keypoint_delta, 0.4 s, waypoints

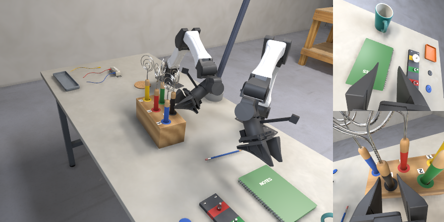R 58 527 898, -74 50 -44, -51 1 86, 42. L 367 526 577, 28 76 -59, -79 -16 -58, 50. Camera 676, 3 53 85, 100 -5 0

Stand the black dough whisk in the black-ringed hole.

R505501504501501501501501501 L500500500500500500500500500
